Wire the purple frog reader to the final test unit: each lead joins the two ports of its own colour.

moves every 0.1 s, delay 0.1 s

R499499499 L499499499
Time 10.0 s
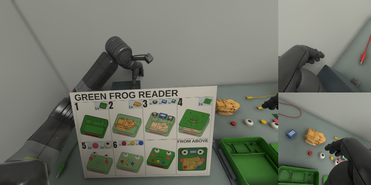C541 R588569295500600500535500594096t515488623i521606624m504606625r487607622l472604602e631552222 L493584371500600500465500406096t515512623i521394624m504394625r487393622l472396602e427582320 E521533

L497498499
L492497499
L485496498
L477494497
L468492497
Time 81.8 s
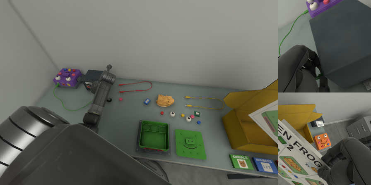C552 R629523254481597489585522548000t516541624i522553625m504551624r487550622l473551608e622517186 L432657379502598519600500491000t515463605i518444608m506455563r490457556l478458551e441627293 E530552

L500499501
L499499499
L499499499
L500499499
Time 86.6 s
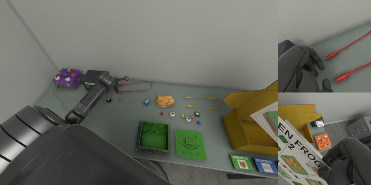C552 R629523254480597489585523548000t515541624i520553625m504551624r487549621l473551608e622517185 L462655382509600501517500401010t518471606i518435607m506457574r490459566l478461559e419620291 E530552

L508516500500501500500
L510521501
L509524500
L507522500
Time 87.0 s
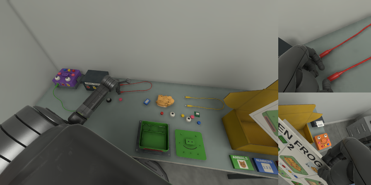C552 R629523254480597489585523548000t516541624i521553625m504551624r487549622l473551608e622517185 L465661382509600501516500401010t518471606i518435607m506457574r490459566l478461559e421621291 E530552

L503516500
L501510500
L499504500
L499502500
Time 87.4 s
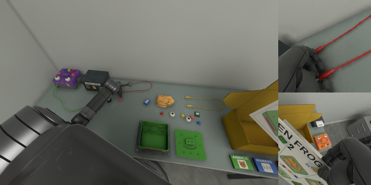C552 R629523254480597489585523548000t516541624i521553625m504551624r487549622l473551608e621517185 L466667381509600501516500401010t518471606i518435607m506457574r490459566l478461559e423623290 E530552

hold
Lt500497500i500502500
Lt500495500i500504500
hold
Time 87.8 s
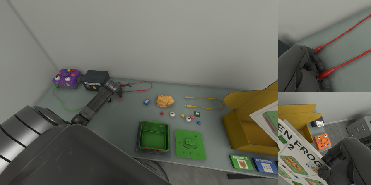C552 R629523254480597489585523548000t516541624i521553625m504551624r487549622l473551608e621517185 L466667381509600501516500401008t518470606i518436607m506457574r490459566l478461559e423623290 E530552

Li500504500
Li501504500
Lt500499500i501504500
Lt500498500i501504500
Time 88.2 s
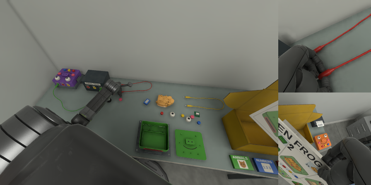C552 R629523254480597489585523548000t516541624i521553625m504551624r487549622l473551608e622517185 L466667381509600501516500401002t518466606i519441607m506457574r490459566l478461559e423623290 E530552

Lt500500499i500501499r500500499
Lt500497498i500503498m500500497r500500497l501500498
Lt501494497i501505497
Lm500500497r500500497l501499497
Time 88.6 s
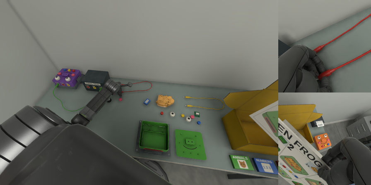C552 R629523254480597489585523548000t516541624i521553625m504551624r487549622l473551608e622517185 L466667381509600501516500401001t518466605i519442607m507457573r490459564l479461558e423623289 E530552

Lt501493497i501506497m500500497r500500497
Lm500500497r500500497l500500498
L500500501m500500497r500500497l500500498
Li501507497m500500497r500500497l500500498
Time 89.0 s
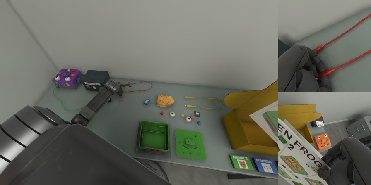C552 R629523254480597489585523548000t516541624i521553625m504551624r487549622l473551608e622517185 L466667381509600501516500401000t518464605i519443607m507457569r490459561l479460555e423623289 E530552

hold
Lm500500497r500499497l500499498
hold
Ri498478489r501498499 L500499500t501490495i501510495m500499498l500499498
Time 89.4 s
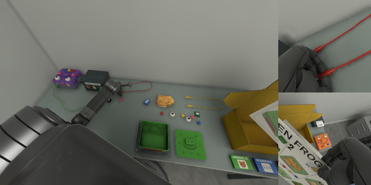C552 R629523254480597489585523548000t516541624i521553625m504551624r487549622l473551608e622517185 L466667382509600501516500401000t518465605i519443607m507457565r490459558l478459553e424623290 E530552

L500496500t501487494i502512494m500499498r499499499
L500491501
L500483502t502487493i503512493m500499499r499499499
L502474504t502487493r500499499
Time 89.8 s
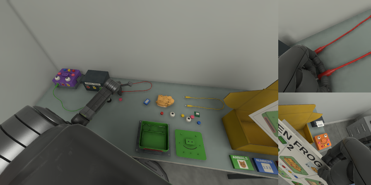C552 R629523254480597489585523548000t516541624i521553625m504551624r488550622l473551608e621517185 L466665382509600501516500401000t517464606i519443607m507456563r490458556l478458551e423623290 E530552

L503464506500499500500
L505455508500498500500e501493520
L507447509500497500500e504491525
L508442511500497500500e508489531
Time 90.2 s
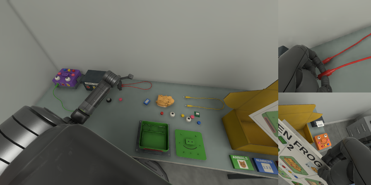C552 R629523254480597489585523548000t516541624i521553625m504551624r488550622l473551608e622517185 L467653383509600502518500402000t518464606i519444607m507455563r490457556l478458551e423621294 E530552

L509438513500497500500e513487535
L509436514500497500500e516484539
L510435514500497500500e519480541
L509435513500497500500e519477540
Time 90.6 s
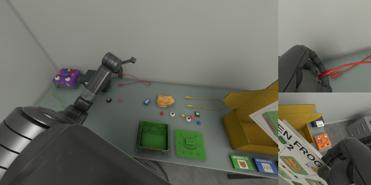C552 R629523254480597489585523548000t516541624i521553625m504551624r488550622l473551608e621517185 L471627388508600503522501403000t518464606i519444607m507455563r490457556l478458551e427616307 E530552

L508434511500497500500
L506435508501498500500
L504435505502500500500
L502434501503502500500
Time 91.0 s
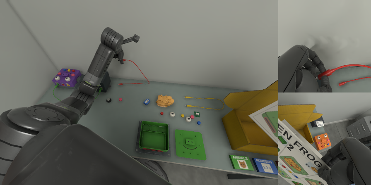C552 R629523254480597489585523548000t516541624i521553625m504551624r488550622l473551608e621517184 L474602392508600504526502403000t518464606i519444607m507455563r490457556l478458551e435607322 E530552

L500433497505503499500e494460529
L498433494506504499500e470446527
L495434492506505499500e458437522
L494434490506506499500e463436516
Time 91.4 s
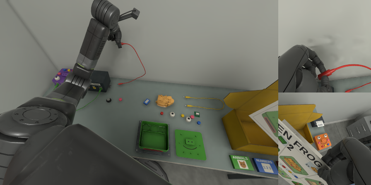C552 R629523254480597489585523548000t516541624i521553625m504551624r488550622l473551608e621517184 L475576391508599510521508403000t518464606i519444607m507455563r490457556l478458551e433592333 E530552

L495434489507506499500e473441511
L496435489507506499500e481445508
L497435489507507499500e488449506
L495439486506508500500e488456502
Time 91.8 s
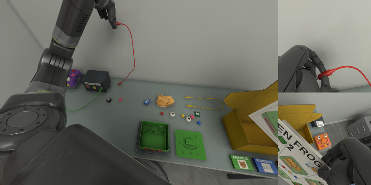C552 R629523254480597489585523548000t516541624i521553625m504551624r488550622l473551608e622517184 L473551388510598518514517402000t518464606i519444607m507455563r490457556l478458551e422568338 E530552

L493445481506511501500e487462498
L489455474507514502500e481469492
L486466466507517504500e468475484
L482479459506521506500e455480471
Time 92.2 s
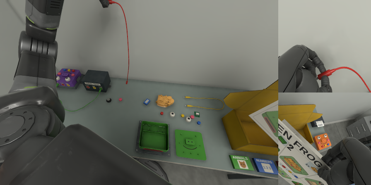C552 R629523254480597489585523548000t516541624i521553625m504551624r488550622l473551608e621517184 L470531380511596525498526403000t518464606i519444607m507455563r490457556l478458551e416553338 E530552

L478493453505523507500e447488462
L473506452503524507500e442499452
L469516453502523507500e438499435
L466524459499520507500e436494416
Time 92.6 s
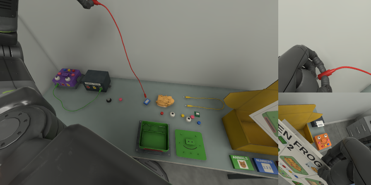C552 R629523254480597489585523548000t516541624i521553625m504551624r488550622l473551608e622517185 L462530363510595528467530410000t518464606i519444607m507455563r490457556l478458551e398548325 E530552

L464531466497516506500e442489401
L461537472496513506500e457492401
L459542478495510505500
L458545481494508505500
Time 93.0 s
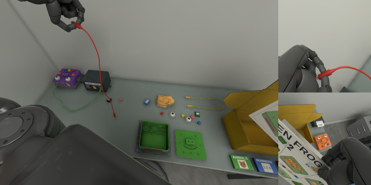C552 R629523254480597489585522548000t516541624i521553625m504551624r488550622l473551608e622517185 L448542350507597524447524418000t518464606i519444607m507455563r490457556l478458551e377545291 E530552

L457546483493508505500
L458546484493507504500
Re500500499 L459547484493507504500e501523454
Re500499501 L460548483494507504500e504526459
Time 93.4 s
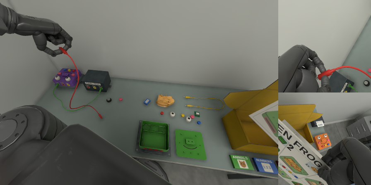C552 R629523254480597489585522548000t516541624i521553625m504551624r488550622l473551608e622517185 L431560342503599515438514423000t518464606i519444607m507455563r490457556l478458551e373548264 E530552

L462549482494507503500e506524462
L463550481494506502500e508520462
L466551481495506501500
Rt502531484i498477488r500498499 L466553481495506500500
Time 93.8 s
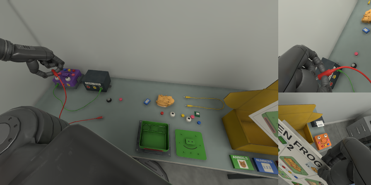C552 R629523254481597489585522548000t516541624i521553625m504551624r488550622l473551608e622517185 L416579335501600508431506428000t518464606i519444607m507455563r490457556l478458551e375558249 E530552

L467554481495505499500
L467553481495505499500e510511477
L468553481495505499500e508507481
L468553482495505499500e504492485
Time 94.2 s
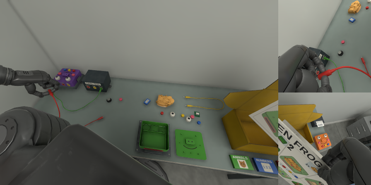C552 R629523254481597489585522548000t516541624i521553625m504551624r487550622l473551608e622518185 L404601327504600501426503432000t518464606i519444607m507455563r490457556l478458551e379564238 E530552

L468554482496504499500e501488493
L468553483496504500500e500492496
L469555483497503500500e500503501
L470554486498503500500
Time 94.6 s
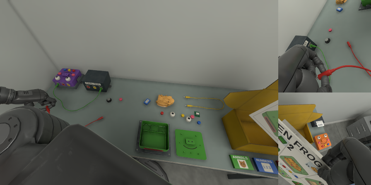C552 R629523254480597489585522548000t516541624i521553625m504551624r487550622l473551608e622517186 L391622319505600495423501436000t518464606i519444607m507455563r490457556l478458551e380562235 E530552

L470555488
L470554493499501500500
L470550501499499500500
L470545509
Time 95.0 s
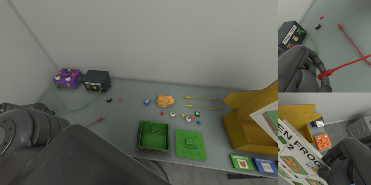C552 R629523254480597489585522548000t516541624i521553625m504551624r487550622l473551608e622517186 L380643315506600493422501438000t518464606i519444607m507455563r490457556l478458551e380569237 E530552

L471539516500498501500
L474533520500498501500
L477527524500497501500
L481521523
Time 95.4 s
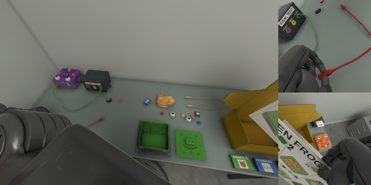C552 R629523254480597489585522548000t516541624i521553625m504551624r487550622l473551608e622517185 L369658321506600493423501436000t518464606i519444607m507455563r490457556l478458551e380579249 E530552

L485517519500498501500
L490513513
L494510509
L497507505t502488494i503513492
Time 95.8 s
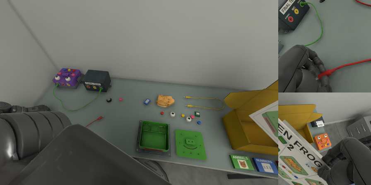C552 R629523254481597489585522548000t516541624i521553625m504551624r487550622l473551608e622517185 L363665327506600493425500434000t518464606i519444607m507455563r490457556l478458551e380584261 E530552

L498505503
L499503502
hold
hold
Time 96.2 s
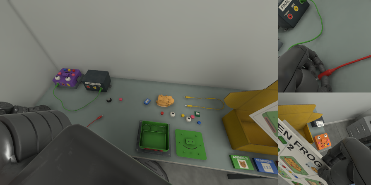C552 R629523254481597489585522548000t516541624i521553625m504551624r487550622l473551608e622517185 L362667328506600493425500434000t518464606i519444607m507455563r490457556l478458551e381586264 E530552

hold
L500499501t501493497i501507496
L500498501t500499500i500501500
Lt500501500i500499500
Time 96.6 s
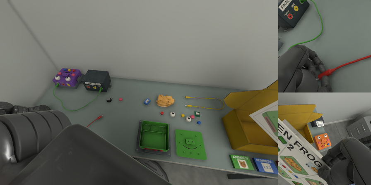C552 R629523254481597489585522548000t516541624i521553625m504551624r487550622l473551608e622517185 L362667328506600494425500434000t518465606i519443607m507455563r490457556l478458551e381586265 E530552

L501498500t500501500i500499500
Lt500502500i500498499
Lt500503501i500498499
Lt500507500i499493500m500501504r500501504l500501503
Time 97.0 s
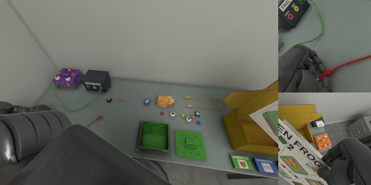C552 R629523254481597489585522548000t516541624i521553625m504551624r487550622l473551608e622517185 L362666328506600494425500434004t518467606i518441607m507455563r490457556l478458551e381586264 E530552

Lt500505500m500502507
Lt500502499m500502508r500502507l501502506
L502499501m500500506
Lt500499500m500499504r500500503l500500503
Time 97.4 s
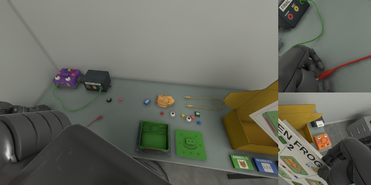C552 R629523254481597489585522548000t516541624i521553625m504551624r487550622l473551608e622517185 L362666328506600494425500434011t518472606i517434608m507457571r490459562l478460556e381586264 E530552

Lr500500502l500500502
Lm500500502r500500502
hold
Lr500500501l501500501
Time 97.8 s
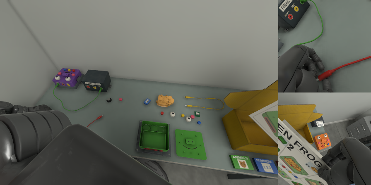C552 R629523254481597489585522548000t516541624i521553625m504551624r487550622l473551608e622517185 L362666328506600494425500434011t518471606i517434608m507456574r490459565l478461559e381586264 E530552

Rt501531484i499478488m501492496r500499500 L501497500
L501494500
L502486500
L503477500
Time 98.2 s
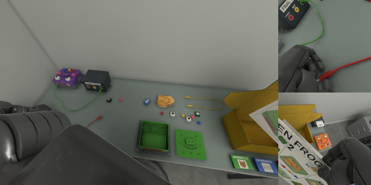C552 R629523254481597489585522548000t515541624i520553625m504551624r487550622l473551608e622517185 L362665328506600494425500434011t518471606i517434608m507457574r490459566l479461560e380585263 E530552

Ri500479489r500497499 L507465499
L511454498
L514449497
Rr501499500 L515449497
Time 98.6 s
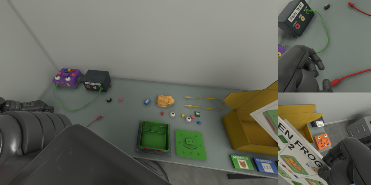C552 R629523254481597489585522548000t515541624i519553625m504551624r487549622l473551608e622517185 L365651328505600494425500434011t518471606i517434608m507457574r490459566l479461560e378579257 E530552

L514459497
L511469499e498483488
L507482500e499489493
Le499494498
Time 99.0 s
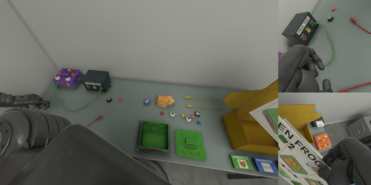C552 R629523254481597489585522548000t515541624i519553625m504551624r487550623l473551608e622517186 L369637327505600494425500434011t518471606i517434608m507457574r490459566l479461560e377570250 E530552

hold
hold
hold
hold
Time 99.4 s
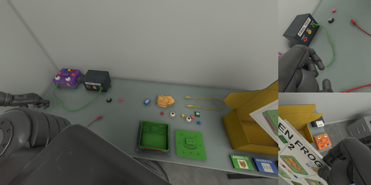C552 R629523254481597489585522548000t515541624i519553625m504551624r487550623l473551608e622517185 L370635327506600494425500434011t518471606i517434608m507457574r490459566l479461560e377569249 E530552

L500499500
L500497501499500501500
L498494502499499502500
L496490503498499503500
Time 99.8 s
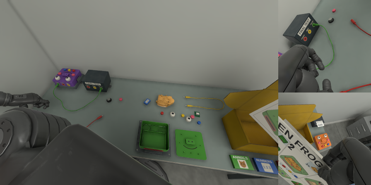C552 R629523254481597489585522548000t515541624i519553625m504551624r487550623l473551608e622517185 L370635327505600493425499434011t518471606i517434608m507457574r490459566l479461560e376568249 E530552

L494486504496499504500
L493483505495498505500
L493479507494497506500
L492476508494497507500
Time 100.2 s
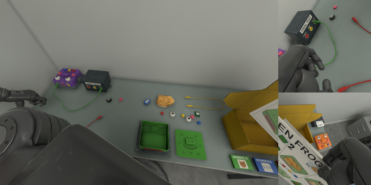C552 R629523254481597489585522548000t515541624i519553625m504551624r487550623l473551608e622517185 L367630328500599488426492433011t518471606i517434608m507457574r490459566l479461560e375564251 E530552

L493472511493497509500e496482512
L494470513492496510500e496480515
L496468516492495511500e496476516
L499467519492495512500
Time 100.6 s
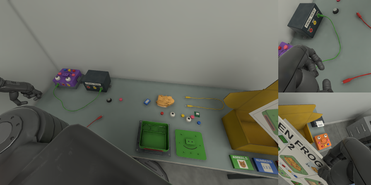C552 R629523254481597489585522548000t515541624i519553625m504551624r487550623l473551608e622518185 L364619332489597478432477431011t518471606i517434608m507457574r490459566l479461560e374557255 E530552

L503466521492494513500
L507467524492493514500
L511469526493493515500e501474530
L516471529494493515500e503474533
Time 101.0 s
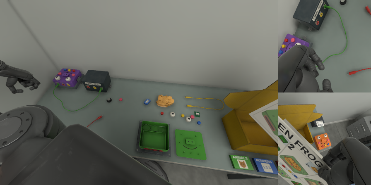C552 R629523254481597489585522548000t515541624i519553625m504551624r487550623l473551608e622518185 L364607339475591467443459429011t518471606i517434608m507457574r490459566l479461560e373547264 E530552

L522474531495492515500e505475534
L527478532496491515500e507480537
L532484533498491514500e508485537
L536490532499490513500e510490539
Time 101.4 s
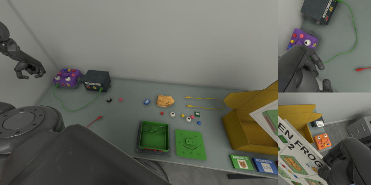C552 R629523254481597489585522548000t515541624i519553625m504551624r487550623l473551608e622517185 L372597351462582458461444427011t518471606i517434608m507457574r490459566l479461560e375538277 E530552

Rt501530484i500479490r500498499 L540495531501490513500e511494539
L543501530503489512500e512500539
L545507528505489510500e512506537
L546513524506488508500e512512535
